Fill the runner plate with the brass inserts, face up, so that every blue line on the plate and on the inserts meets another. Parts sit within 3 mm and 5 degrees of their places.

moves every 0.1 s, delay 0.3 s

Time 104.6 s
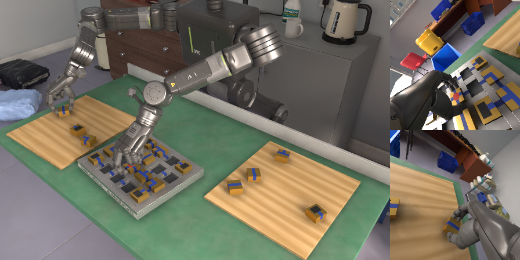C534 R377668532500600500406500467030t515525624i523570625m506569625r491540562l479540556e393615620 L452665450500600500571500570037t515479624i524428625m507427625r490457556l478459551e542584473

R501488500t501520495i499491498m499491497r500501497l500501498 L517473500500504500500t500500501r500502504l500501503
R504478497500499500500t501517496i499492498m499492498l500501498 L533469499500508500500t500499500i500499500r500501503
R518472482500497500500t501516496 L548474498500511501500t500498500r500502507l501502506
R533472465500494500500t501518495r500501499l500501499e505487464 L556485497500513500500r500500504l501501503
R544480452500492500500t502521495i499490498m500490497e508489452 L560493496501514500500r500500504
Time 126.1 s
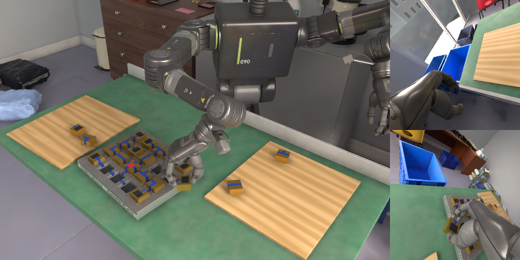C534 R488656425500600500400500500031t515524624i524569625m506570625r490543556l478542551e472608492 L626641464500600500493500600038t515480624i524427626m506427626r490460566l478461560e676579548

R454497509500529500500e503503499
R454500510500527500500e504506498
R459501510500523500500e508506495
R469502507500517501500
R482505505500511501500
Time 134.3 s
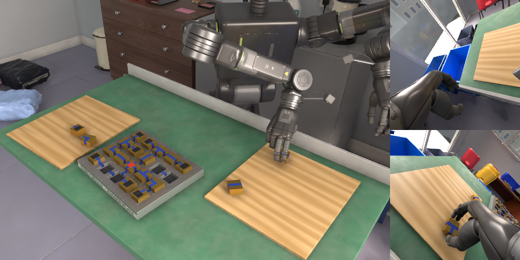C534 R564667467500600500454500411044t515517624i524576626m507576625r490540566l479539559e502591491 L626641464500600500493500600038t515480624i524427626m506427626r490460566l478461560e676578548

hold
hold
R498499500
hold
R498499500
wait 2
Rt500502500i500498500m500498500
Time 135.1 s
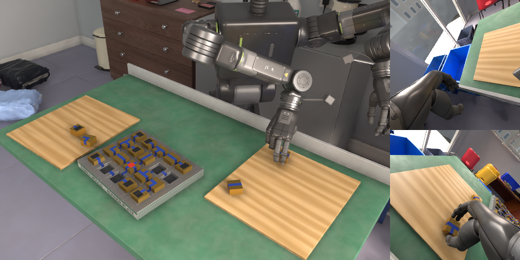C534 R564668466500600500454500411044t515517624i524576626m507576625r490540566l479539559e502591491 L626641464500600500493500600038t515480624i524427626m506427626r490460566l478461560e676578548

Rt500506500i500494500m500495500
hold
Ri500494500m500495500
Rt500499500i500498500m500498500
Rt501508499i499496499m500497499r500500499
Rt502524493i498489497m499490496r500500497l500500498
Rt504538486i498482494m499483493
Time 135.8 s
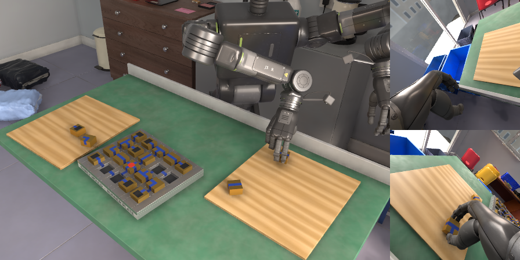C534 R564668467500600500454500411035t515521624i524570626m507571625r490540566l479539559e502591491 L626641464500600500493500600038t515480624i524427626m506427626r490460566l478461560e676578548

Rt504538485i498481494m499483493r500500497l501500497
Rt504538484i498479493m499481492r500500497
Rt504537485m499481493l501501498
R499499500t504534486i497481494m499482493r500500497l501501498
Rt503531489i498482495m500484495r500500497l500500498
Rt503527491i498485496m500487496l500500498
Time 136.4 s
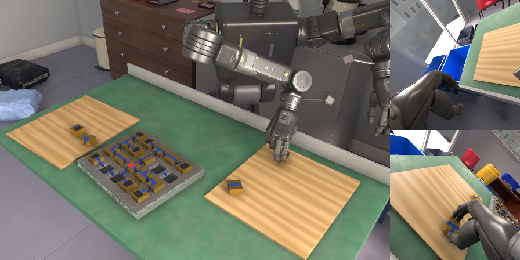C534 R564668466500600500454500411030t515525624i524569625m506569625r490540562l479539556e502591491 L626641464500600500493500600038t515480624i524427626m506427626r490460566l478461560e676578548

R499497501t502524493i499487497m500488496r500501497l500500498
R498490501t502521494i498489497m499490496l500501498
R496481501t502518495i499490497m499491497e497486504
R480474497500502500500t502516496i499491498m499492497r499501499l500501499
R459472493500503500500t502518496i499490498l500501499
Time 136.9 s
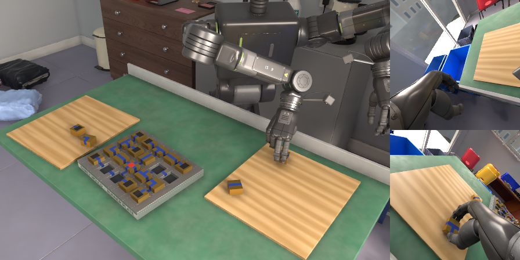C534 R564668466500600500454500411030t515524624i524569625m507570625r491540558l479540553e502591491 L626641464500600500493500600038t515480624i524427626m506427626r490460566l478461560e676578548

R441478488500504499500t502523493i498488497m500489496r499501499
R434486487500504499500t502527491i498486496m500488495r500501499e441491512
R431492486500505500500t502527492m499488496
R432495487500505501500m499487496
R432497487500506501500t503527491i498485496r500501500e444503521
